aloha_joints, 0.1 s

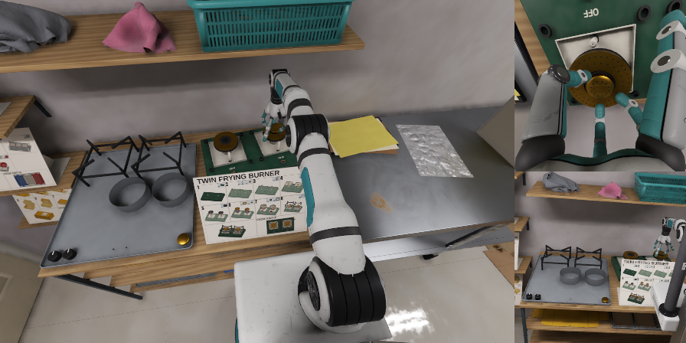R joints 2 73 34 0 73 -38, 810 -22 162, 0 0 -100, 81 59 0, 54, tips 0 -35 146, 107 -35 135, 21 28 147, -21 28 146, -104 -34 137. Torso joints 839. Base. Camera 18 177 896, 59 -8 -81, -14 -99 0
[0.032, 1.268, 0.590, 0.004, 1.279, -0.661, 0.34, 0.000, -0.035, 0.146, 0.107, -0.035, 0.135, 0.021, 0.028, 0.147, -0.021, 0.028, 0.146, -0.104, -0.034, 0.137, 0.839, 0.000, 0.000, 0.000]

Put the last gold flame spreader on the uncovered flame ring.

[0.033, 1.255, 0.588, 0.006, 1.296, -0.662, 0.35, 0.000, -0.035, 0.146, 0.113, -0.037, 0.130, 0.021, 0.029, 0.147, -0.021, 0.029, 0.146, -0.112, -0.037, 0.130, 0.839, 0.000, 0.000, 0.000]
